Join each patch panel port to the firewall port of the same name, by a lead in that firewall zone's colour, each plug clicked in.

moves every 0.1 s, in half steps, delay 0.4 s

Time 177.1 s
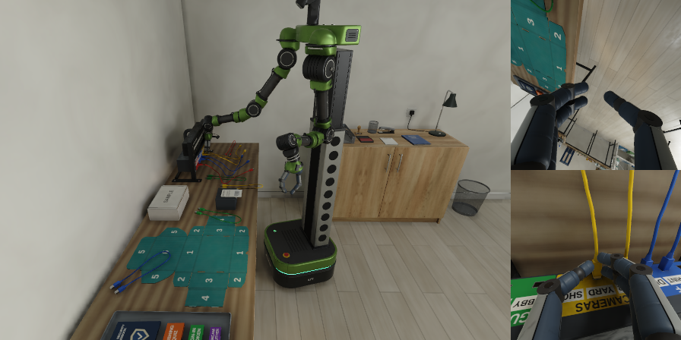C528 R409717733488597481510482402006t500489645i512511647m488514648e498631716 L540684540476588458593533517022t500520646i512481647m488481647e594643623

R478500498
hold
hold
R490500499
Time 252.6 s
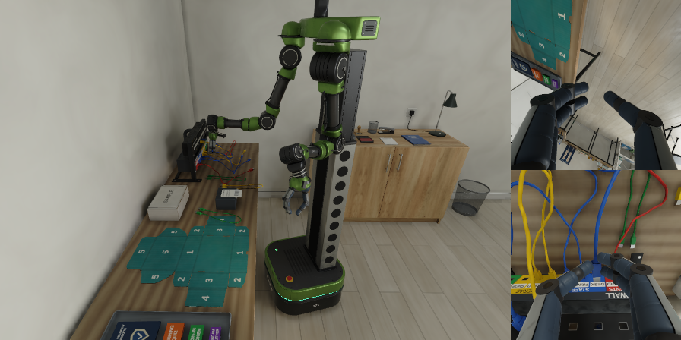C528 R426699690490599501504502400007t500488645i512510647m488513647e519634661 L540677489476588458593533518022t500520646i512481647m488481647e594635571

R486534499
R494516500
hold
hold
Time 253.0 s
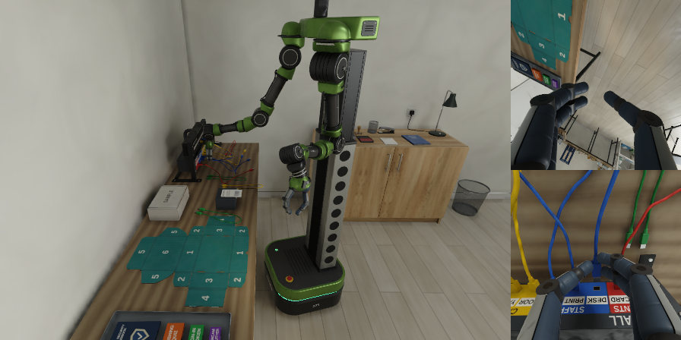C528 R420713690490600500504500400007t500488645i512510647m488513647e509630663 L540677489476588458593533518022t500520646i512481647m488481647e595635571

hold
hold
hold
R492498501494500500500
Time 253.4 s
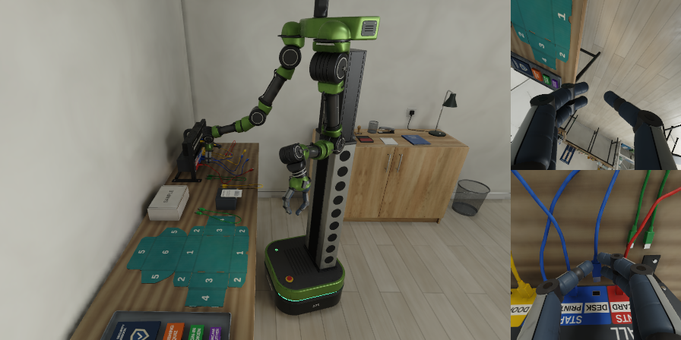C528 R419716690490599499505500400007t500488645i512510647m488513647e505628663 L540677489476588458593533518022t500520646i512481647m488481647e595635572

R484500505490500499500
R473500506484500501500
R471498506484500501500
R476498504
R480496502
R484496501
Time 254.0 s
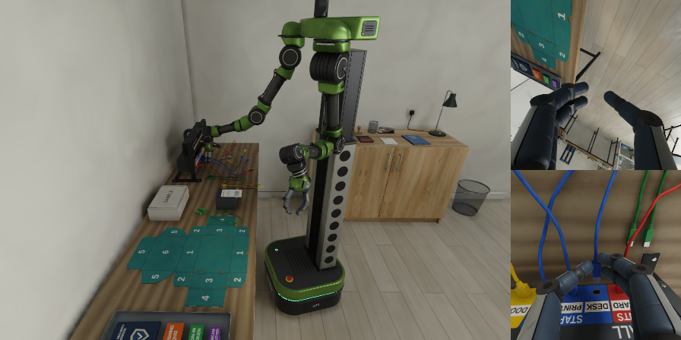C528 R417716690490599496504497400007t500488645i512510647m488513647e503628664 L540677489476588458593533518022t500520646i512481647m488481647e595635571

R486498499
R488498499
R488498499
R490498499
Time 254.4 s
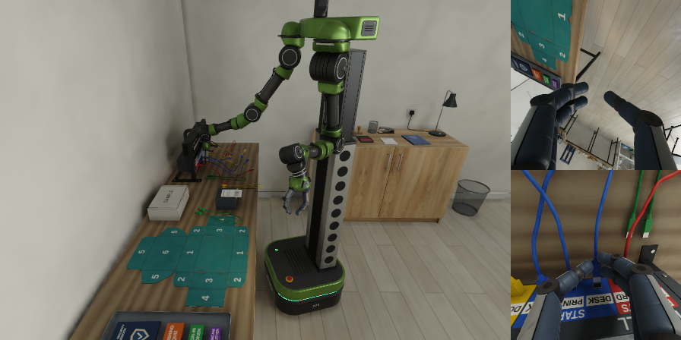C528 R413716691490599490505491401007t500488645i512510647m488513647e498624666 L540677489476588458593533518022t500520646i512481647m488481647e595635571

R490496499
R492498499
R490496499
R488496499
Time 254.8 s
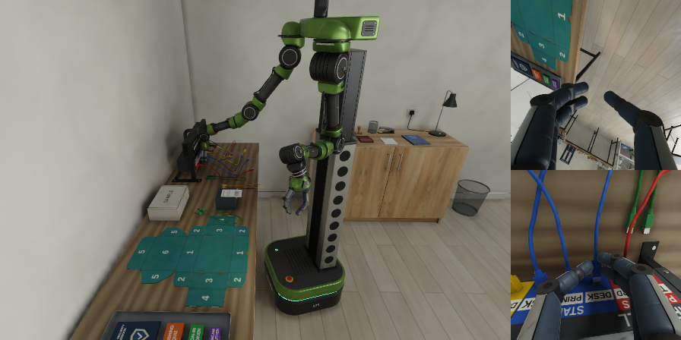C528 R411716691490599490505491401007t500488645i512510647m488513647e494622666 L540677489476588458593533518022t500520646i512481647m488481647e595635572

R486496501
hold
hold
hold
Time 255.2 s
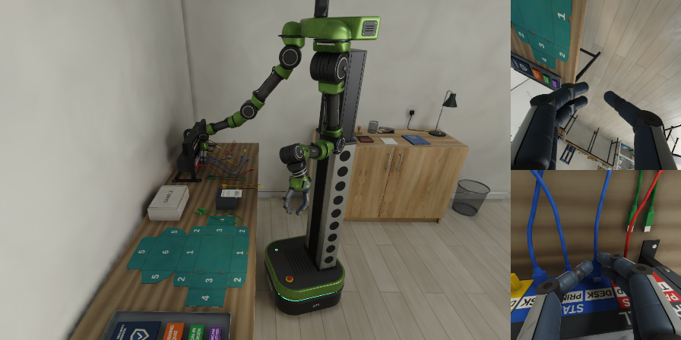C528 R410716691490599490504491401007t500488645i512510646m488513647e492620667 L540677489476588458593533518022t500520646i512481647m488481647e595635572

hold
R490498499500500504500t500510496i500493497m500491496
R486498499499500508500t500512495i500491497m500489496
R484498499
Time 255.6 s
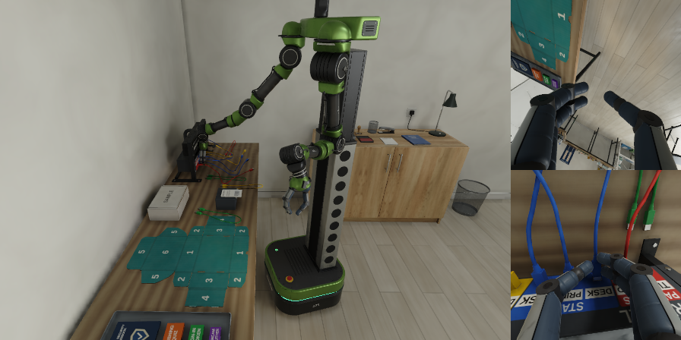C528 R409716691491599490504491401007t500488645i512510646m488513647e490618667 L540677488476588458593533518022t500520646i512481647m488481647e595635571

R480498500
R478498500i500491496
R474496500
R472496500
R470496500
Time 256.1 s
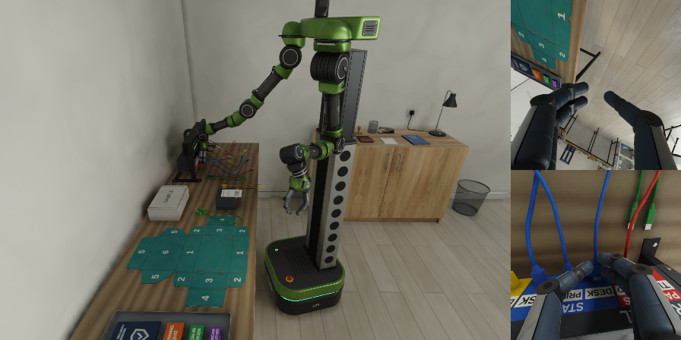C528 R409717691489599490505490401007t500488645i512510646m488513647e490619667 L540677488476588458593533518022t500520646i512481647m488481647e594635571

R470496500
R470494500
hold
hold
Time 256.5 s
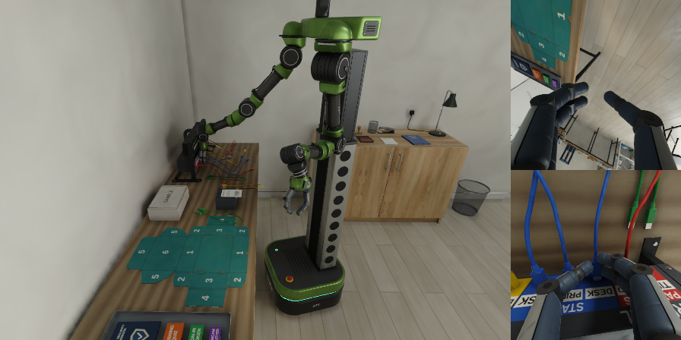C528 R409717691489599490505490401007t500488645i512510646m488513647e488617667 L541677488476588458593533518022t500520646i512481647m488481647e595635571

hold
R486494499
R500494500
R502494500t500507497i500494498m500493497
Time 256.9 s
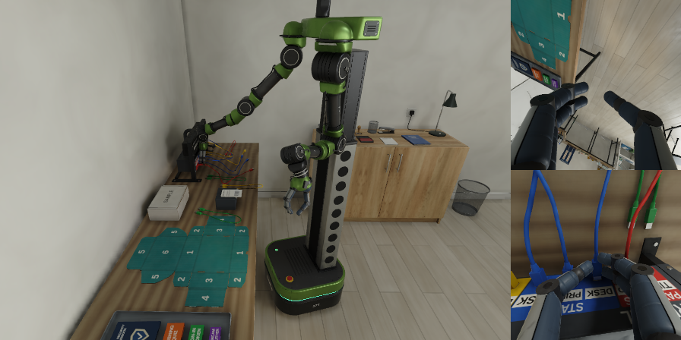C528 R408717691490599490505490401007t500488645i512511646m488513647e486615668 L541677488476588458593534518022t500520646i512481647m488481647e595635571

Rt500498500i500502500m500500499
R500496498t500492501i500508501m500505500
R498496498t500492501i500509501m500506500
Rt500493501i500508501
Rt500497500i500503500m500502500
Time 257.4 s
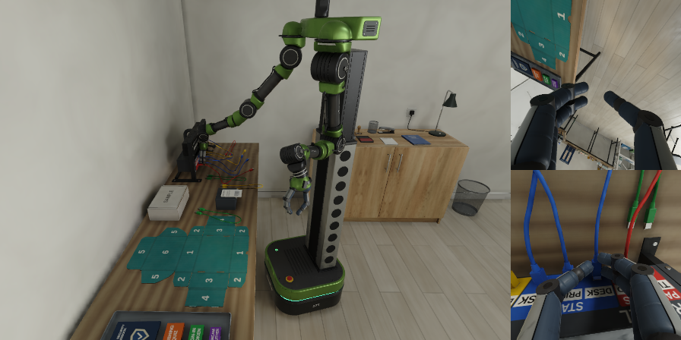C528 R409717691488599490505490401007t500488645i512511646m488513647e491619667 L540677489476588458593533518022t500520646i512481647m488481647e594635571

R504498500
Ri500499500
hold
hold
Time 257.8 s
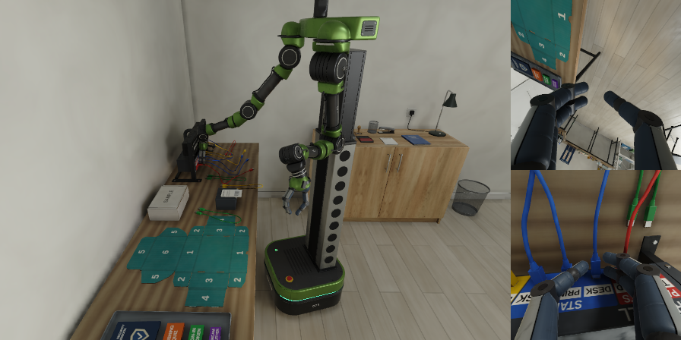C528 R408716691487599490505490401021t500480646i512519647m488519647e492620667 L540677488477588458593533518022t500520646i512481647m488481647e594635571

hold
R504498500502500502500
R508498497509500513500
R512498495516502523500
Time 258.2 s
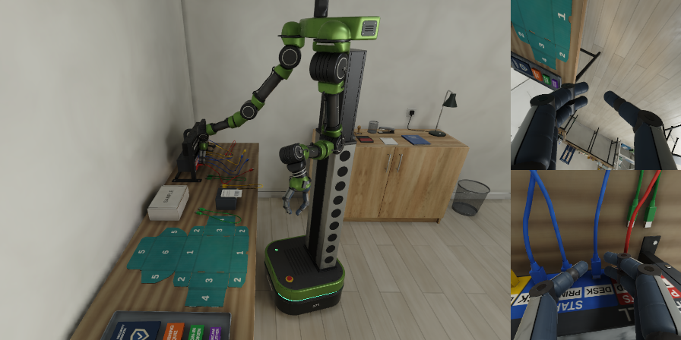C528 R408716691487599490505491401022t500480645i512519647m488519647e492620667 L540677489476588458593533518022t500520646i512481647m488481647e595635572

R514498495516502523500
hold
Rt500501500
R502498498t500504500i500495500m500495500
Rt500505500i500494500
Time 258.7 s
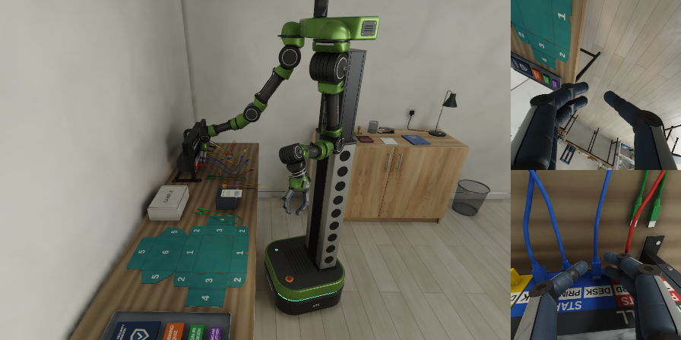C528 R409717691480598495505496400023t500479645i512519647m488519647e497624665 L540677489477588458593533518022t500520646i512481647m488481647e595635572

Rt500505500i500494500m500494500
Rt500505500i500494500m500494500
Rt500505500i500494500m500494500
Rt500500499i500494500m500499500
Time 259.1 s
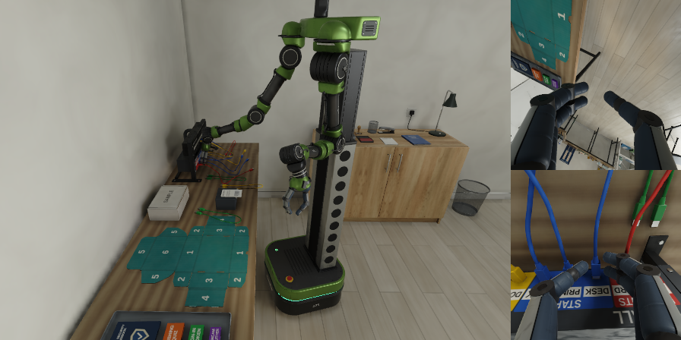C528 R410716690476597498505499400018t500481645i512517647m488517647e502627664 L540677489476588458593533518022t500520646i512481647m488481647e595635571

Rt500503499i500497499m500497499
Rt500508497i500495497m500493497
Rt500514495i500492496m500490496
Rt500514494i500490495m500488495
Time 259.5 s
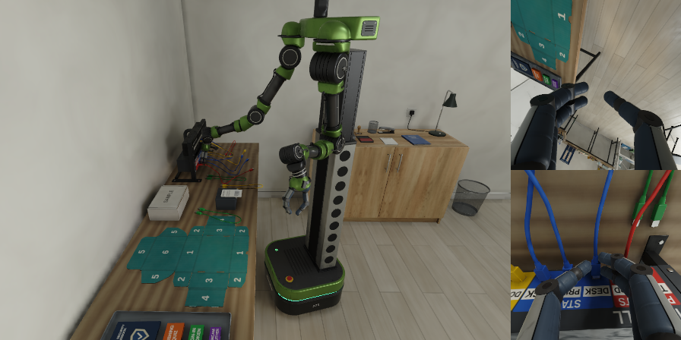C528 R410716690476597498505499400009t500485646i512511648m488513648e502627664 L540677489476588458593533518022t500520646i512481647m488481647e595635572

hold
R498496500
R494496500
R490496501
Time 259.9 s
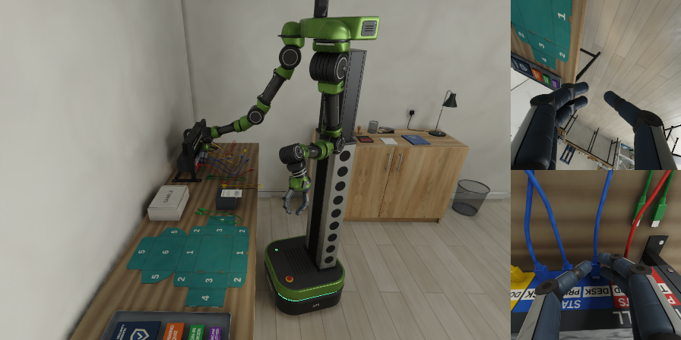C528 R410716690476597498505499400007t500486645i512510647m488512647e502627664 L540677489477588458593533518022t500520646i512481647m488481647e595635572

R488496501
R484496501
R482496501
R480496500
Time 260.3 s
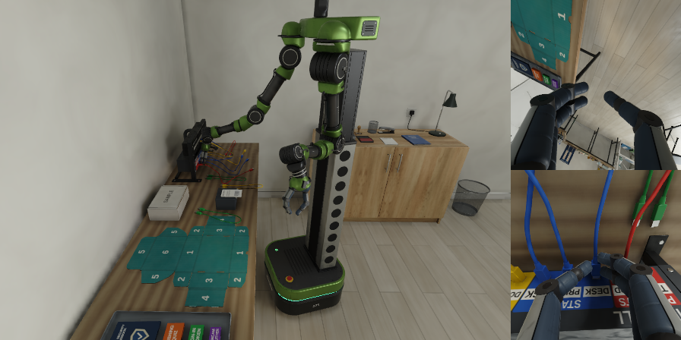C528 R409716690476597498505499400007t500487645i512510647m488512647e502627664 L540677489476588458593533518022t500520646i512481647m488481647e595635572

R478496500
R474494500
R474494500
R480496500
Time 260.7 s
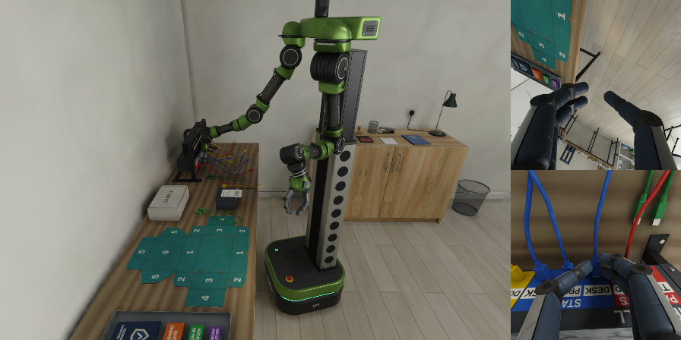C528 R409716691477597498504499400007t500487645i512510646m488512647e500625664 L540677488476588458593533518022t500520646i512481647m488481647e595635571

hold
hold
hold
hold
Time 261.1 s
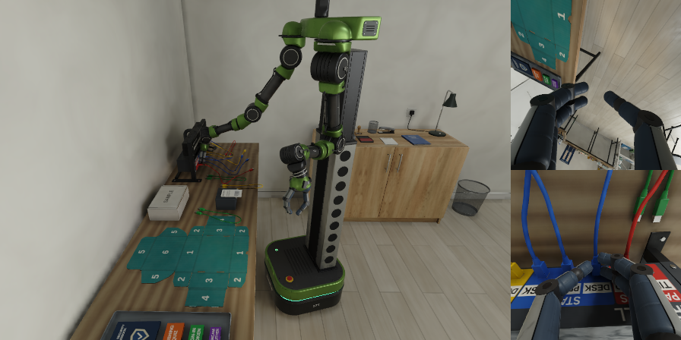C528 R407716691477597498505499400007t500487645i512511646m488512647e497624664 L540677488476588458593533518022t500520646i512481647m488481647e595635571

R492496499
R500496500
R502498500t500508497i500494498m500493497
R502498500t500499499i500502499m500501498
Rt500493500i500508500m500506499
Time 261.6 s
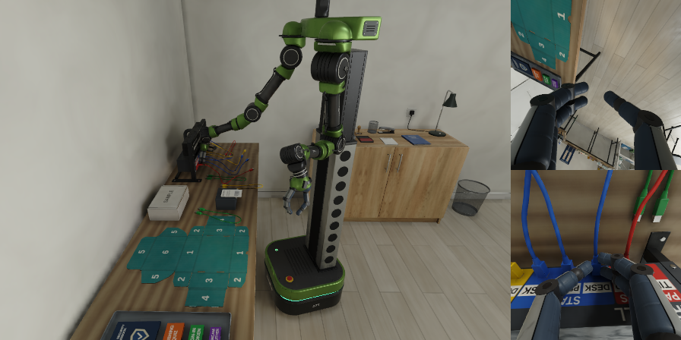C528 R407716691477597498505499400007t500487645i512511646m488512647e497623664 L540677488476588458593533518022t500520646i512481647m488481647e595635571

Rt500493501i500509501m500507500
Rt500494501i500507501
Rt500498501m500503501
Ri500501500m500501500
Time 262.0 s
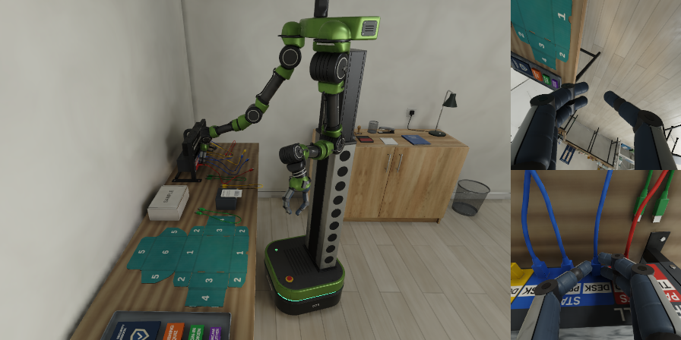C528 R408716690476597498505499400010t500486644i512512646m488514646e499625664 L540677489477588458593533518022t500520646i512481647m488481647e594635571

hold
R502498498
hold
hold
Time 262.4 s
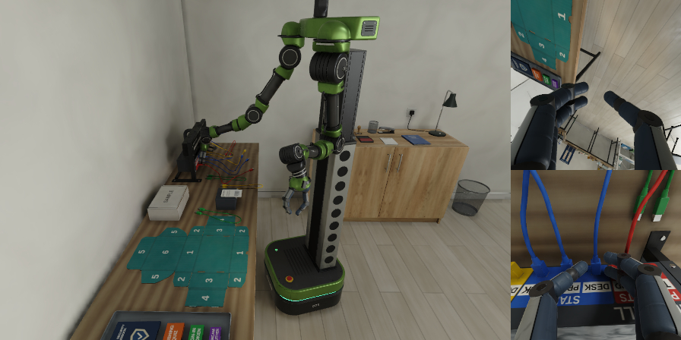C528 R407716690476597498505499400023t500479646i512520647m488520647e499625664 L540677489476588458593533518022t500520646i512481647m488481647e594635572

R512478501500502500500
R526458500498504502500
R544440501489514507500
R556430498481526515500
R559422492472540520500
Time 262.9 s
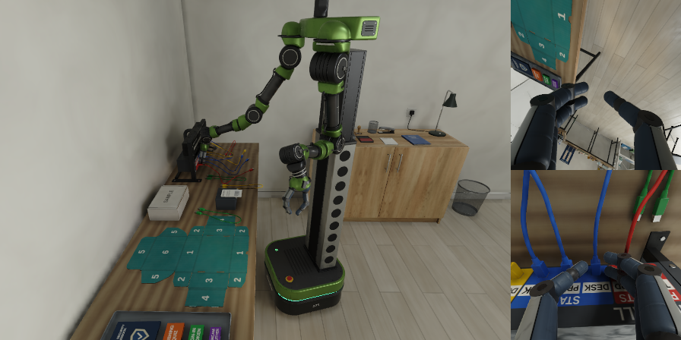C528 R407716690476597498505499400023t500480646i512520647m488519646e499625664 L540677489476588458593533518022t500520646i512481647m488481647e595635571

R555416488466548523500
R547410484464552523500
R544410479462554521500
R544412475462556519500
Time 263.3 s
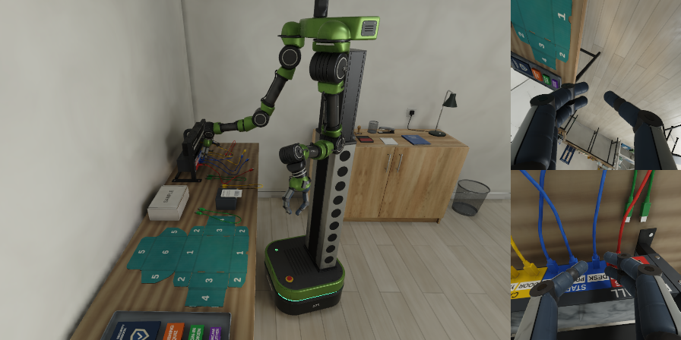C528 R414707690471596495496494400023t500480646i512520647m488520646e510631663 L540677489476588458593533518022t500520646i512481647m488481647e595635572

R548420470463558517500
R555430464463560515500
R563442459465560513500
R572458453465560509500
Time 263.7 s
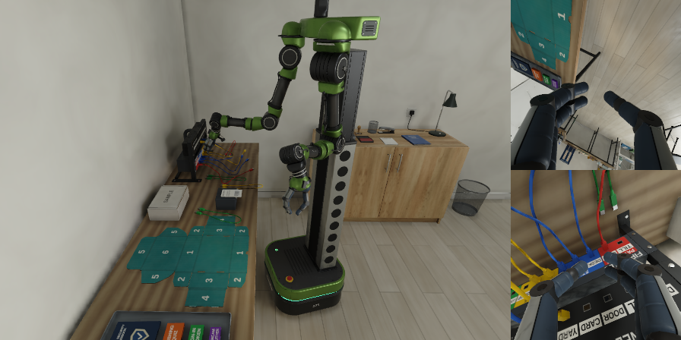C528 R421693688457589487470473409023t500480646i512520647m488520646e523636663 L540677489477588458593533518022t500520646i512481647m488481647e595635571

R578470446465560507500
R585484440466562503500
R591492437466562501500
R595498433466562497500
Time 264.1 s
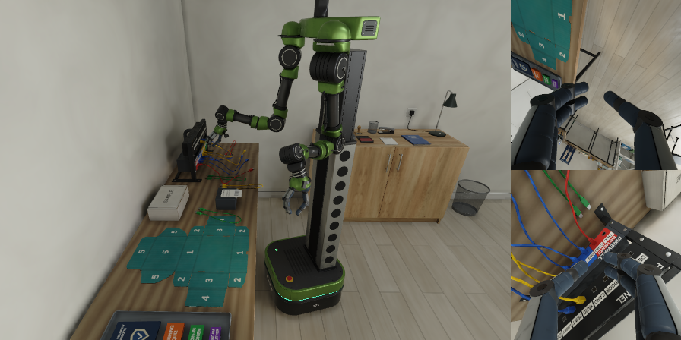C528 R429682682444582487446453430023t500480646i512520647m488520646e533638661 L540677489477588458593533518022t500520646i512481647m488481647e595635571

R598498431466562495500
R599498431467562491500
R599498431469564488500
R602498430469564488500 L502498500
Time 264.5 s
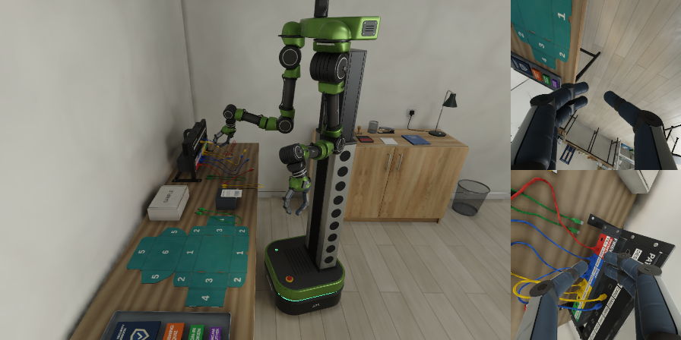C528 R442679672439579492429441462023t500480646i512520647m488520646e546639658 L540677488477588458593533518022t500520646i512481647m488481647e594635571

R600500427469564486500
R588504426469562484500
R576508426469560480500
R568520429472558472500
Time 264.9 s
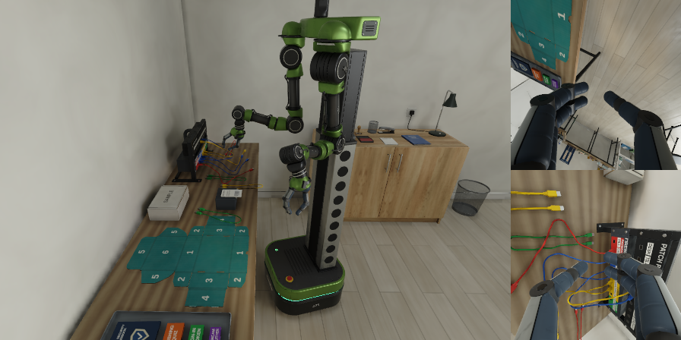C528 R457679661441581500419441499023t500480646i512520647m488520646e559638657 L540677488476588458593533518022t500520646i512481647m488481647e594635571

R565534437475556464500
R570554449479552458500 L500500500
R573570461482548452500
R571582469483542455500
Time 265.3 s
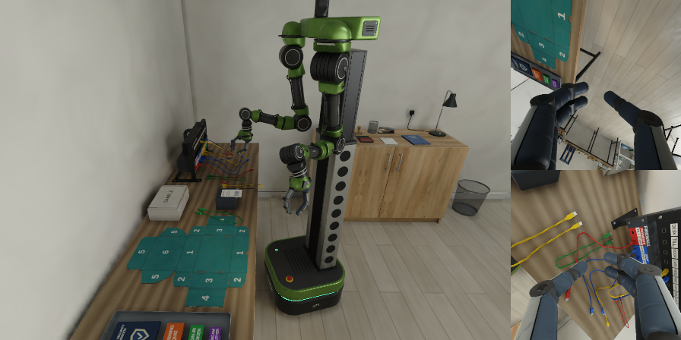C528 R471680650449586505421451536023t500480646i512520647m488520646e570637659 L540677488476588458593533518022t500520646i512481647m488481647e594635571

R560588476485538457500
R546584479489534463500
R531574482492528467500
R519548487496518478500
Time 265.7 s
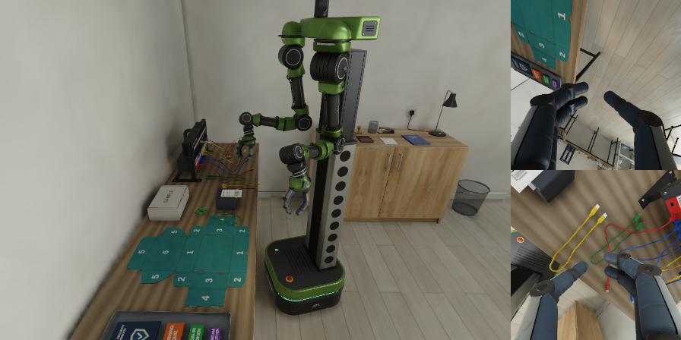C528 R483688641472596507427474563023t500480646i512520647m488520646e571636661 L540677488476588458593533518022t500520646i512481647m488481647e594635571

R511526493
hold
hold
hold
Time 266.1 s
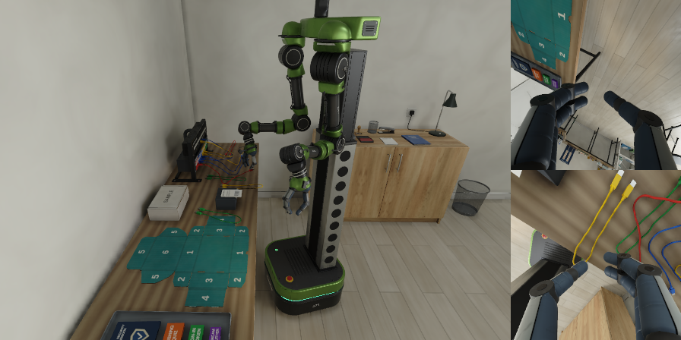C528 R490702638493600504436492577023t500480646i512520647m488520646e569637661 L540677488476588458593533518022t500520646i512481647m488481647e594635571

hold
hold
R500500502
hold
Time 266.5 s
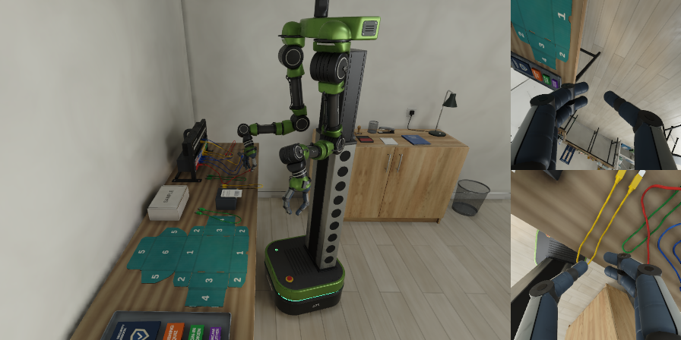C528 R491704637496600504438495578023t500480646i512520647m488520646e567637660 L540677488476588458593533518022t500520646i512481647m488481647e594635571

R498500502
hold
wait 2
R502500500
B498493500
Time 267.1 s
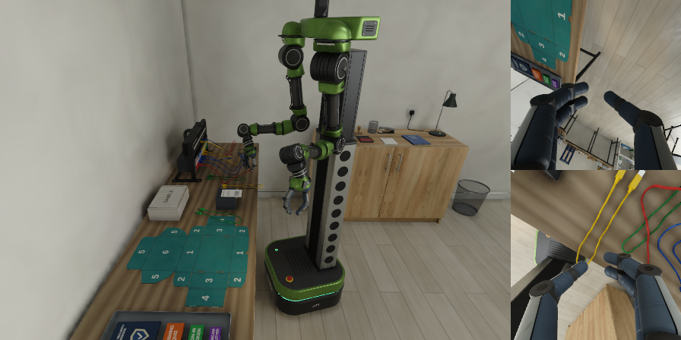C528 R491704637496600504438495578023t500480646i512520647m488520646e567637660 L540677488476588458593533518022t500520646i512481647m488481647e594635571

B495481500
B492467499
B489455499
B486446499
B485440499
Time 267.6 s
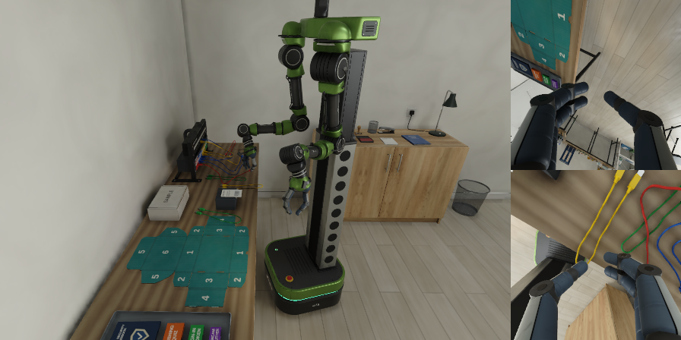C528 R491704638496600504438495578023t500480646i512520647m488520646e567637661 L540677489476588459593533518022t500520646i512481647m488481647e594635572

B485439498
B485441498
B486447499
B489456499
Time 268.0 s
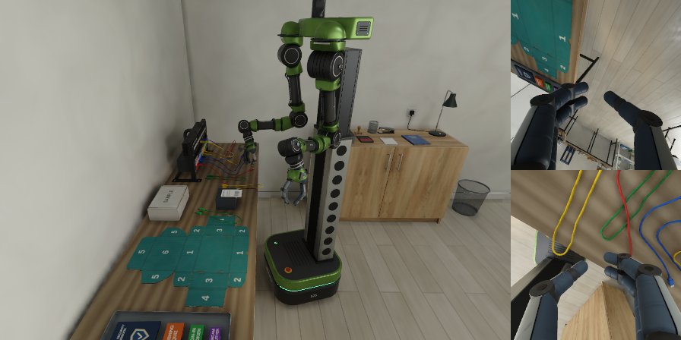C528 R491704660496600504438495578023t500480646i512520647m488520646e567637679 L540677510476588458593533517022t500520646i512481647m488481647e595635590

B492468499
B495481500
hold
hold
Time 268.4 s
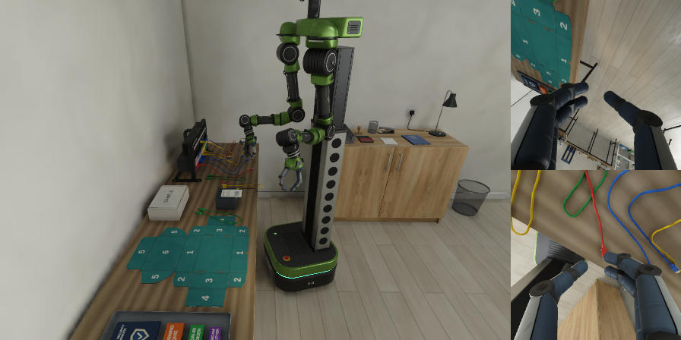C528 R491704685496600503438495578023t500480646i512520647m488520646e567637704 L539676536476588458593533517022t500520646i512481647m488481647e594635615

hold
hold
hold
hold
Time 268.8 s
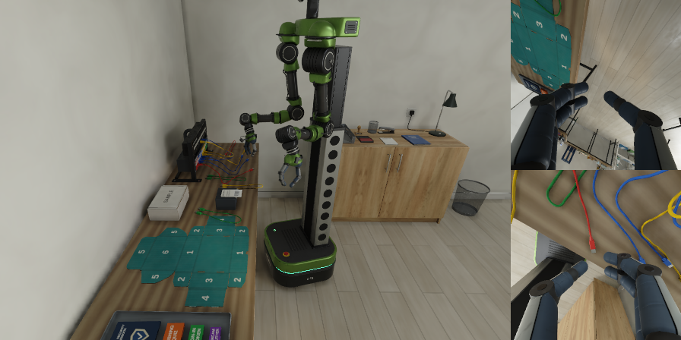C528 R491704692496600503438495578023t500480646i512520647m488520646e567637714 L539676543476588458593533517022t500520646i512481647m488481647e594635625

hold
hold
hold
hold
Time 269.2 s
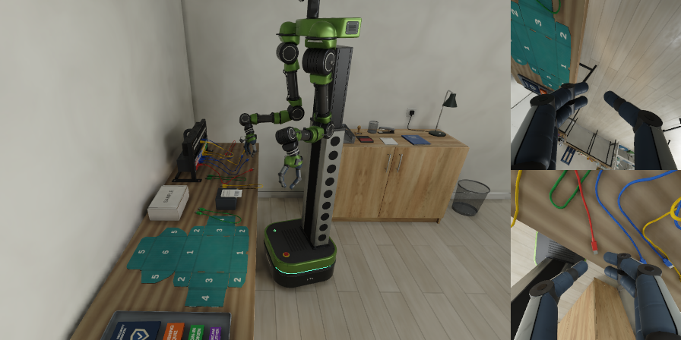C528 R491704691496600504438495578023t500480646i512520647m488520646e567637714 L539677541476588459593533517022t500520646i512481647m488481647e594635624

R502520498500498496500
R500544498501496492500
R500566498501492490500
R500574498501492488500
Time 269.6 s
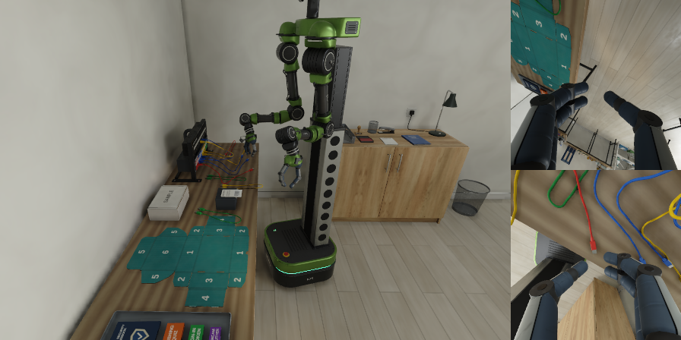C528 R491704692496600504438495578023t500480646i512520647m488520646e567637714 L539677542476588459593533517022t500520646i512481647m488481647e594635625

R500570498503492488500
R500560498503494490500
R502540498
hold
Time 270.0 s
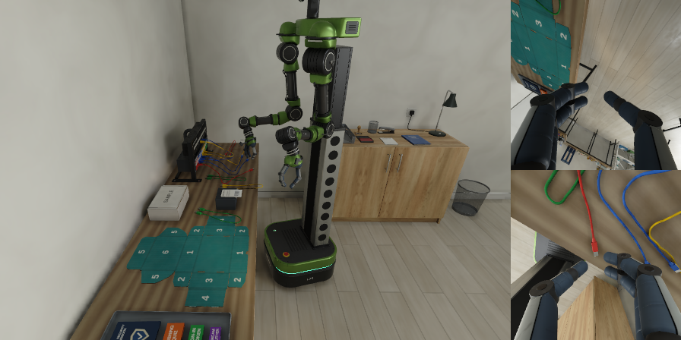C528 R491711691500600504436497577023t500480646i512520647m488520646e564638714 L539677542476588459593533517022t500520646i512481647m488481647e594635625

R502506500500498500500
hold
hold
hold
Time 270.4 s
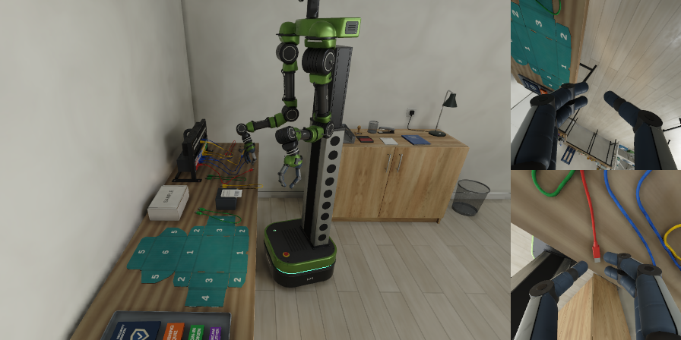C528 R491720691505600505434500575023t500480646i512520647m488520646e558639713 L539677542476588459593533517022t500520646i512481647m488481647e594635625

hold
R498518500502500502500
R498538500
R498554500504498504500
R498558500
R498552500
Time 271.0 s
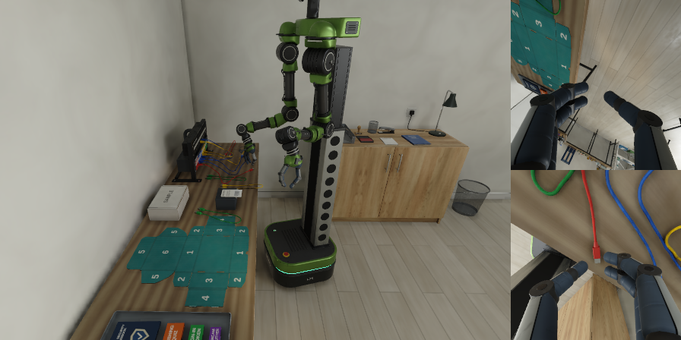C528 R491720691505600505433500574023t500480646i512520647m488520646e558639713 L539677542476588459593533517022t500520646i512481647m488481647e594635625

R500542502502500502500
R502526502
hold
R502504500
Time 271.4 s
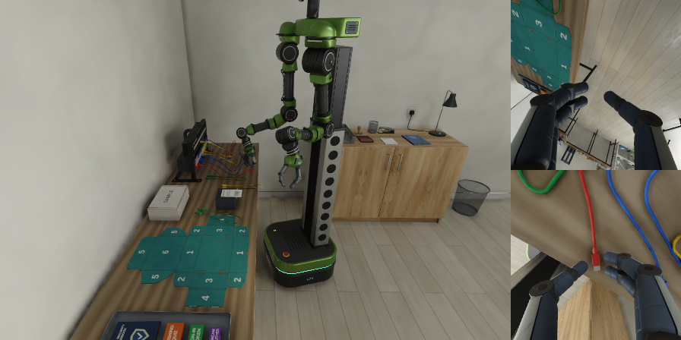C528 R491727691504600507433497574023t500480646i512520647m488520646e556639713 L539677542476588459593533517022t500520646i512481647m488481647e594635625

Rt500505500i500495500m500496500
Rt500505500
Rt500505500i500495500m500495500
Rt500505500i500494500m500495500
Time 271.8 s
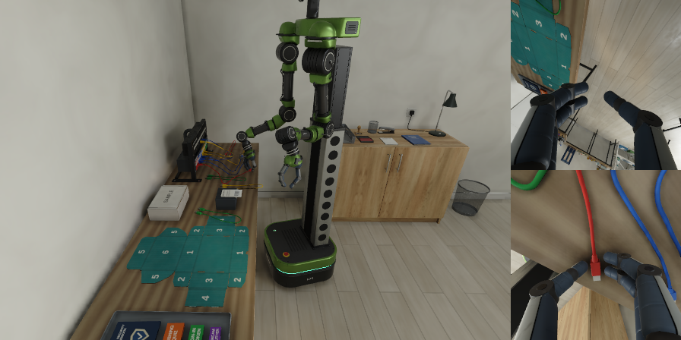C528 R491733691503600508433496574022t500480646i512520647m488520646e554639712 L539677542476588459593533517022t500520646i512481647m488481647e594635625

Rt500505500i500495500m500495500
Rt500505500i500494500m500495500
Rt500501500i500499500m500499500
Rt500504498i500497498m500497498
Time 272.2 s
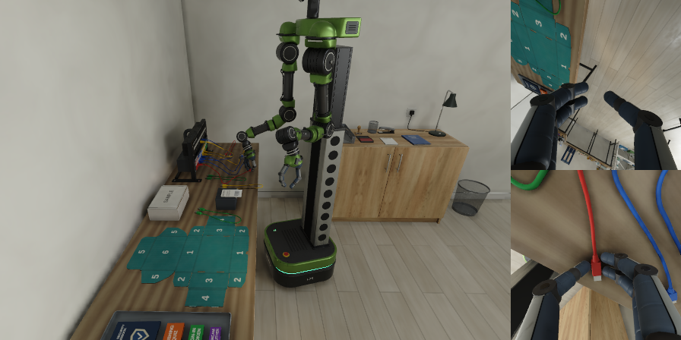C528 R491733691503600507433497574014t500484646i512515647m488516646e553639712 L539677542476588459593533517022t500520646i512481647m488481647e594635625

Rt500508496i500495497m500495497
Rt500510496i500493497m500493497
hold
hold
R500482502500498502500
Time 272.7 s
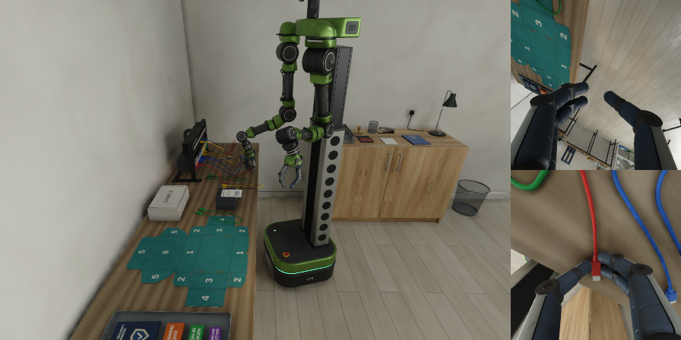C528 R491733691503600507433497574009t500486646i512511647m488513647e553639712 L539677542476588459593533517022t500520646i512481647m488481647e594635625

R502462502500492504500
R502434500499480512500
R504416500500466522500
R504404500502452530500
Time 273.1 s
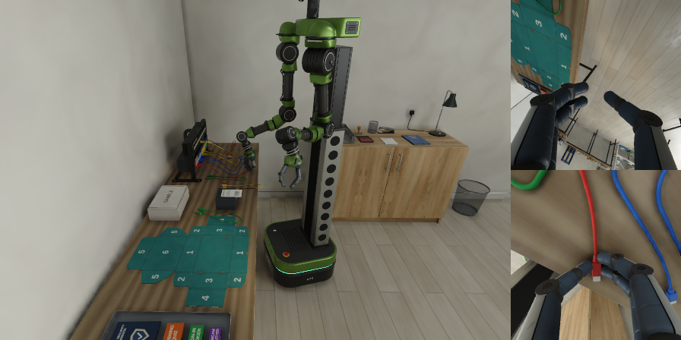C528 R491733691503600508433496574008t500487645i512511646m488513646e553639712 L539677542476588459593533517022t500520646i512481647m488481647e594635625

R502398502502442532500
R496396502504436532500
R490394503504434532500
R484396505504434532500
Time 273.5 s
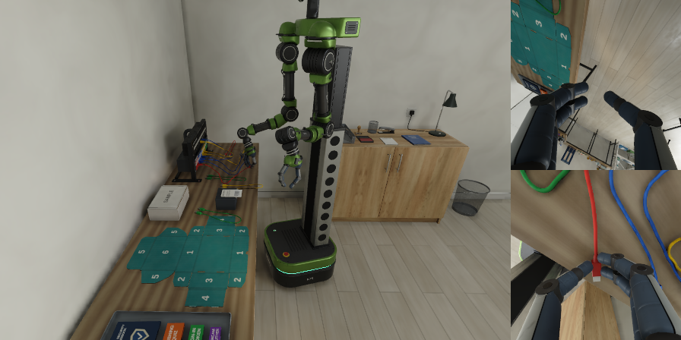C528 R490725691497600507427493568007t500487645i512511647m488513646e559639713 L539677542476588459593533517022t500520646i512481647m488481647e594635625

R481400507506434532500
R476408506506434534500
R469416508507436537500
R459428507510436535500
